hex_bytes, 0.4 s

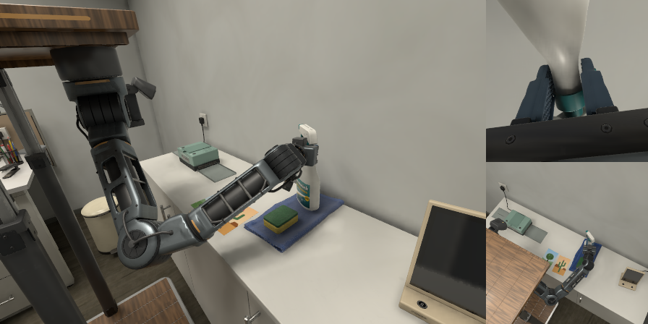R 185 256 661, 51 19 84, -86 1 52, 33. Camera 471, -3 39 92, 100 9 0

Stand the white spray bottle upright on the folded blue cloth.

85B7F3807804807809B76
